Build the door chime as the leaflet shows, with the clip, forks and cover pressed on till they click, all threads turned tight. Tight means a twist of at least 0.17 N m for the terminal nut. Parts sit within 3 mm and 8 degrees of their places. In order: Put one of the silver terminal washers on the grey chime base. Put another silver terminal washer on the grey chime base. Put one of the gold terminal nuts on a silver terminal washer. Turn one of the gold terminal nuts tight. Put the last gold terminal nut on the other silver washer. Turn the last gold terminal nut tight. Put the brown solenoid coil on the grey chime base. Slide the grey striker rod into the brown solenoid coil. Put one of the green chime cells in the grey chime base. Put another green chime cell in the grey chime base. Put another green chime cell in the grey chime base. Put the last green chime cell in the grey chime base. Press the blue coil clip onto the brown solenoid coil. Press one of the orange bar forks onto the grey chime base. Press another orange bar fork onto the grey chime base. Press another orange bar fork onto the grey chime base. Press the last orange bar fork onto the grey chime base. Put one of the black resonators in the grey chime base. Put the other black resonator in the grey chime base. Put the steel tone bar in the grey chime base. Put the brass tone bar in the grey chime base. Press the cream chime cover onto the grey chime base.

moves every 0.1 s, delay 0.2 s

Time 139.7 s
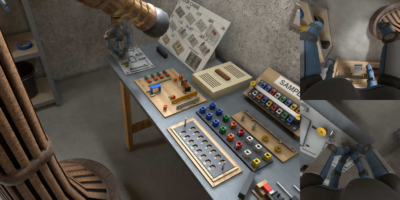C542 R456687563501600500468500595006t500488677i513500677m500513677r485499677e503602471 L289628576500600500598500479195t500610679i610500679m500390679r390500679e393565570

R501509497500511500500t500511494i482500489m500482489r519501489
R501509497500527500500t500512493i481500488m500481488r520501488
R500509497500537501500i479501487m499479487r521500487e489514494
R500510497500541500500t500514492i478502486m498478486r522499486e488514495
R499510497500531500500t500515491i476504485m496477485r523497485
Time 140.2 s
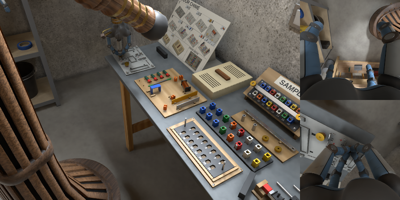C542 R456687563500600500493500600007t500487677i514497677m503513677r485502677e502604470 L289628576500600500598500479195t500610679i610500679m500390679r390500679e393565570

R499510497500514500500t500515490i475505483m495475483r524496484
Rt500515490i474505483r525495483
Rt500516489i473506482m494473481r526495482
Rt500517489i473504481m496473481r527496481
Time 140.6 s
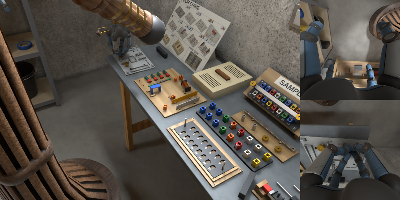C542 R456687563500600500528500596006t500488677i514494677m506514677r485505677e499607468 L289628576500600500598500479195t500610679i610500679m500390679r390500679e393565570

R499506497t500514491i476504484m496477484r523496484
R499501497t500503497i490504493m496491493r509496493
R499497497t500491501i505504500m496506500r495496500
R500494497500501500500t500488503i510504502m496510502r491496502
R500490498t500490503i511504503m495513503r489496503
R500487498i507502502m497507502r493498502
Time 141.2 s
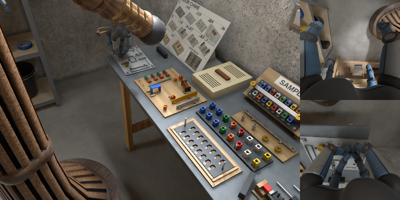C542 R456687563500600500528500596008t500486676i515497676m504514676r485504676e499608468 L289628576500600500598500479195t500610679i610500679m500390679r390500679e392565570

R504481495r498499500
R511474490500501500500
R523475481500502500500t500494500i505500500m500505500r495500500e521496485
R537484469500502500500t500489500i510500500m500511500r489500500e527500471
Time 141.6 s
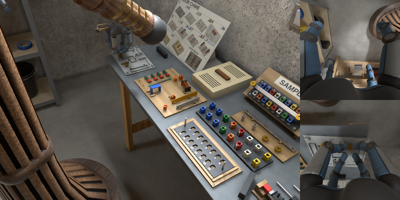C542 R457681562500600500528500596029t500476679i525500679m500525679r475500679e501607467 L289628576500600500598500479195t500610679i610500679m500390679r390500679e392564570

R546492462499503500500t500490500e527505461
R548497460499504500500i506500500e523507458
R547500460499504500500e521506457
R547500461499504500500e519504457
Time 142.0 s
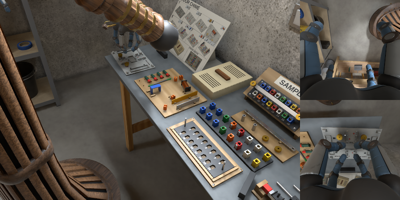C542 R471673551500600501532499595047t500466679i532500679m500533679r467500678e512608454 L289628576500600500598500479195t500610679i610500679m500390679r390500679e392564570

R548500462499504500500e517503458
R548501461499504500500e515502458
R547501460499504500500e513500458
R547500460499504500500e511498459
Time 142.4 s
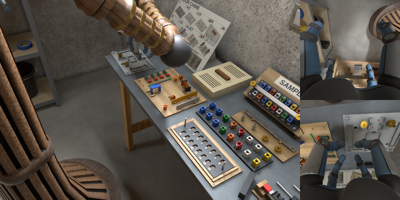C542 R491673534500600501538499593051t500465679i535500679m500535679r465500679e520610433 L289628576500600500598500479195t500610679i610500679m500390679r390500679e392564570

R547500461499504500500e510497461
R547500461499504500500e509496462
R547500461499504500500e507494464
R547499462499504499500e506493465
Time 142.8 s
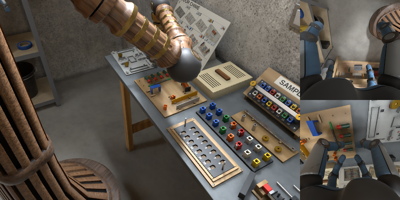C542 R512673516500600501543500590051t500465679i535500679m500535679r465500679e525611412 L289627576500600500598500479195t500610679i610500679m500390679r390500679e392564570

R545501463499504499500e505493468
R542504465499503500500e503494471
R532508473500502500500e501496480
R519513484
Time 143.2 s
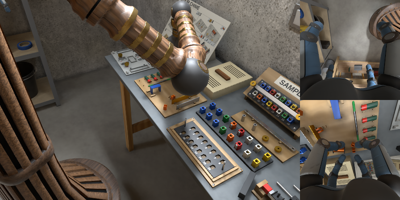C542 R532674499500600500548500588051t500465679i535500679m500535679r465500679e527608395 L290627576500600500598500479195t500610679i610500679m500390679r390500679e392565570

R507511493
R501505498
hold
hold
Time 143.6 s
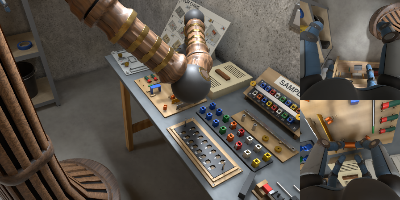C542 R542678491500600500550500587051t500465679i535500679m500535679r465500679e526608388 L290627576500600500598500479195t500610679i610500679m500390679r390500679e392565570

hold
hold
hold
R499499500
R498499500500501500500
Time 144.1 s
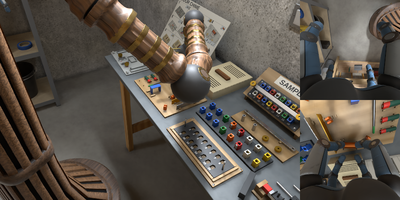C542 R542679491500600500550500587051t500465679i535500679m500535679r465500679e526608388 L290627576500600500598500479195t500610679i610500679m500390679r390500679e392565570

hold
hold
R500500499
R499505499
R499510498
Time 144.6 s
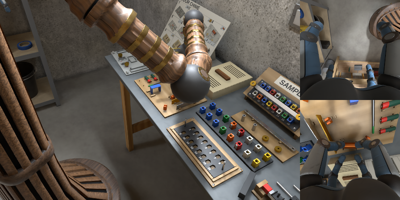C542 R542679491500600500551500586051t500465679i535500679m500535679r465500679e526608388 L290627576500600500598500479195t500610679i610500679m500390679r390500679e392565570

R499514498500499500500
R499516499
R499514499
R499509499
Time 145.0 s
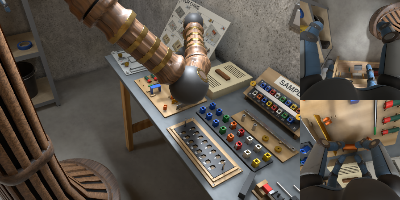C542 R542683491500600500550500587051t500465679i535500679m500535679r465500679e524609388 L290627576500600500598500479195t500610679i610500679m500390679r390500679e392565570

hold
hold
Rt500503500i497500500m500497500r502500500
Rt500505500i495500500m500495500r504500500
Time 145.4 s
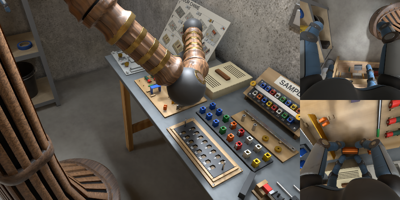C542 R542687491500600500550500587051t500465679i535500679m500535679r465500679e523611388 L290627576500600500598500479195t500610679i610500679m500390679r390500679e392565570

Rt500505500i495500500m500495500r504500500
Rt500505500i495500500m500494500r504500500
Rt500500499i495500500m500494500r499500500
Rt500499500i494500500m500494500r499499500
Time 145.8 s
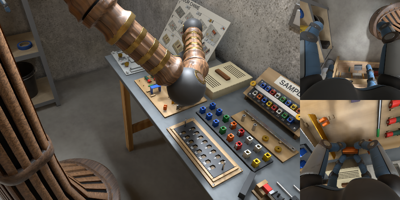C542 R542687491500600500550500587043t500469679i531500679m500531679r468501679e523611388 L290627576500600500598500479195t500610679i610500679m500390679r390500679e392565570

Ri494500500m500494500
Ri494501500m500494500
Rt500502499i498501498m501497498r502500499
Rt500507497i490501494m501490494r510500496
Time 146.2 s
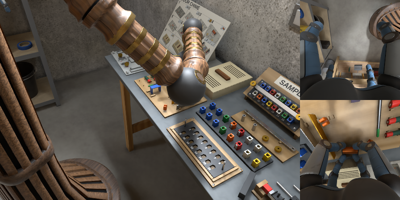C542 R542687491500600500550500587037t500468679i525499680m499525680r467500679e523611388 L290627576500600500598500479195t500610679i610500679m500390679r390500679e392565570

Rt500513494i483501490m502482490r518500492
Rt500514493i479502488m502479488r520499490
Rr514499493
R499497499i482505490
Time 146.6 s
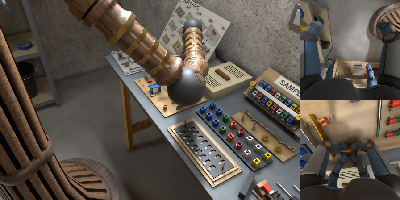C542 R542687491500600500550500587024t500476676i521496677m496520677r476502675e523611388 L290627576500600500598500479195t500610679i610500679m500390679r390500679e392565570

R500494499t500503499i489505494m505490494r504497498
R500489499
R499486499
R499489500
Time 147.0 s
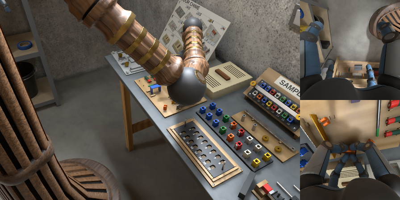C542 R542686491500600500550500587020t500479675i519493676m494518676r480504673e523611388 L290627576500600500598500479195t500610679i610500679m500390679r390500679e392565570

Rt500502499i489507494m506490494r504497498
Rt500504498i487507493m506487493r506497497
Rt500505497i485506491m506485491r508497496
R498498500t500506497i484506491m506484491r509497496
R494490504e505495507
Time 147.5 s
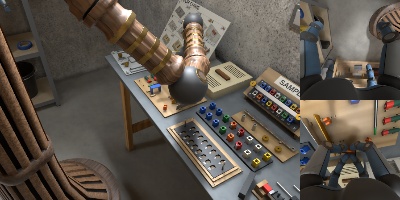C542 R542682491500600500550500587020t500479675i518494676m494518676r480503673e524610388 L290627576500600500598500479195t500610679i610500679m500390679r390500679e392565570

R488483510499500500500
R475485523498499500500
R462491535498497499500
R456496541498497499500e500502547
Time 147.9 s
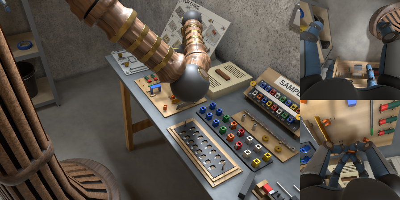C542 R539679493500600499550501587017t500481674i518492676m493517676r482503673e526608390 L290627576500600500598500479195t500610679i610500679m500390679r390500679e392564570

R454498542498497499500e498501551
R454499541498497499500e495500553
R455499541498497499500e493499554
R455499541498496499500e490497556
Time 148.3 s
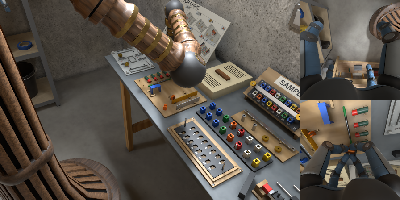C542 R522676511501600496546503589017t500481674i518492676m493517676r482503673e526609409 L290628576500600500598500479195t500610679i610500679m500390679r390500679e392564570

R455499541498496500500e487495556
R455499541498496500500e483493556
R456499541498496499500e480492556
R456499541498497499500e477490556
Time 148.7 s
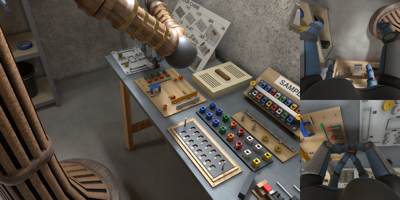C542 R500677532502600491541508591017t500481674i518492676m493517676r482503673e520607440 L290628576500600500598500479195t500610679i610500679m500390679r390500679e392564570

R456500540499497499500t500503498e474489554
R458504538499497499500e471489549
R464510533500498499500e470491542
R478515521501498500500
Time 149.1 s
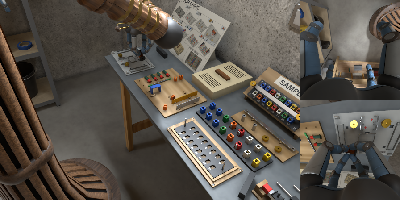C542 R483677549504599487537511592017t500481674i518492676m493517676r482503673e512604458 L289628576500600500598500479195t500610679i610500679m500390679r390500679e392565570

R492518507501499500500
R500512500
hold
R502499498
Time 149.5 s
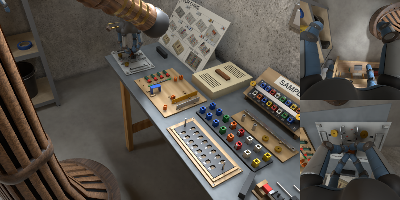C542 R472683559506599485535512593017t500481674i518492676m493517676r482503673e502602471 L289628576500600500598500479195t500610679i610500679m500390679r390500679e392564570

hold
hold
hold
hold
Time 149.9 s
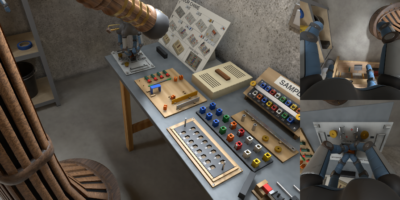C542 R472685559506599486535511593017t500481674i518492676m493517676r482503673e502603470 L289628576500600500598500479195t500610679i610500679m500390679r390500679e392564570

R502498498
hold
hold
R500499499
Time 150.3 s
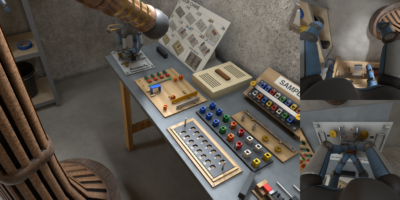C542 R473684559506599486535511593017t500481674i518492676m493517676r482503673e503603470 L289628576500600500598500479195t500610679i610500679m500390679r390500679e392564570

hold
R499499499
R499500499
R499503499
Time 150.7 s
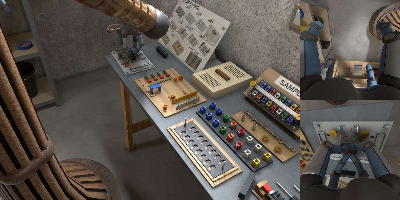C542 R472684559506599486535511593017t500481674i518492676m493517676r482503673e502603470 L289628576500600500598500479195t500610679i610500679m500390679r390500679e392564570

R499507498500499499500
R500507498
R500503498500500500500
Ri485508491
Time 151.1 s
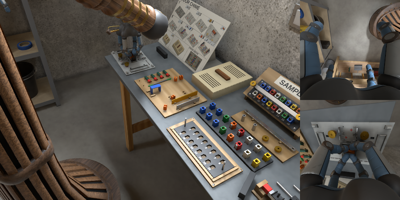C542 R472687559506599486534511593017t500481674i518492676m493517676r482504673e502603471 L289628576500600500598500479195t500610679i610500679m500390679r390500679e392564570

hold
hold
R500496498
R500491498
R500491499
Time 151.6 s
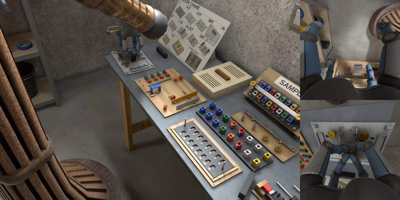C542 R472687559506599486535511593017t500481674i518492676m493517676r482504673e501603471 L289628576500600500598500479195t500610679i610500679m500390679r390500679e392564570

hold
hold
hold
R501501498499501501500
R501502498499502501500
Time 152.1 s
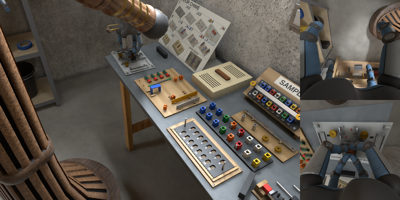C542 R472684559506599486535511593017t500481674i518492676m493517676r482504673e502603471 L289628576500600500598500479195t500610679i610500679m500390679r390500679e392564570

R500504498
R500506499
hold
hold
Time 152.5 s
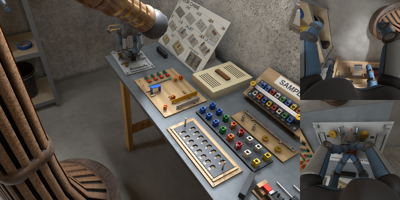C542 R472686559505599485536512592017t500481673i518492676m493517676r482504673e501603471 L289628576500600500598500479195t500610679i610500679m500390679r390500679e392564570

R500501498
hold
R500499498
R500495498
R500491498
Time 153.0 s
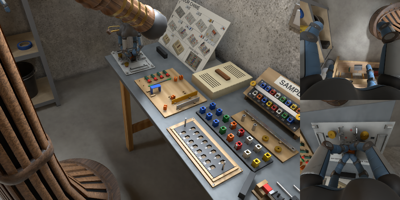C542 R472687559505599485536512592017t500481673i518492676m493517676r482504673e501603471 L289628576500600500598500479195t500610679i610500679m500390679r390500679e392564570

R500491499500500501500
hold
hold
hold
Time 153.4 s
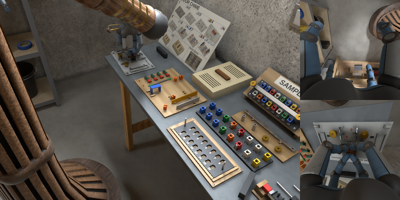C542 R472684559505599485536513592017t500481674i518492676m493517676r482504673e502603471 L289628576500600500598500479195t500610679i610500679m500390679r390500679e392564570

R500501498501500499500
R500503497502499499500e502499500
R500505497
R501506498
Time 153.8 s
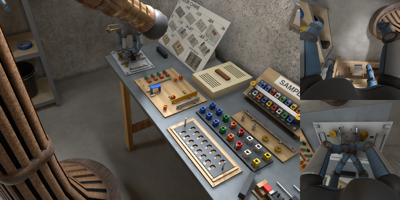C542 R472685559505599486536512593017t500481673i518492676m493517676r482504673e501603471 L289628576500600500598500479195t500610679i610500679m500390679r390500679e392564570

R500504498
hold
hold
R500495498
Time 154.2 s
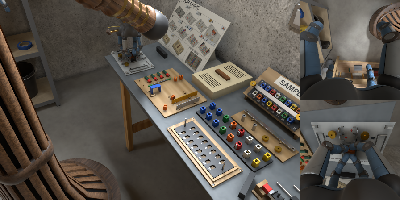C542 R472687559506599486535511593017t500481673i518492676m493517676r482504673e502603470 L289628576500600500598500479195t500610679i610500679m500390679r390500679e392564570

R500491498
R500492498
hold
hold
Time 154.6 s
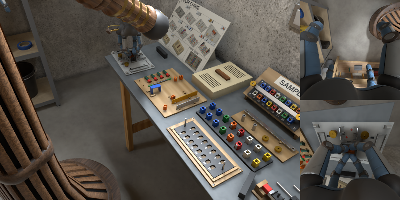C542 R472685559506599486535511593016t500481673i518492676m493517676r482504673e503603470 L289628576500600500598500479195t500610679i610500679m500390679r390500679e392565570

hold
R500499501
R499500502499500501500
R500504501
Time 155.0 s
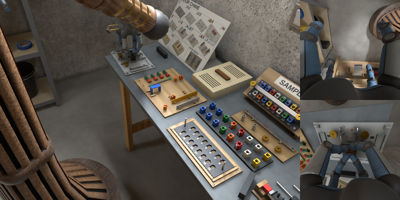C542 R472685559506599486535511593016t500481673i518492676m493517676r482504673e503603470 L289628576500600500598500479195t500610679i610500679m500390679r390500679e392564570

R501507499
R500505498
hold
hold
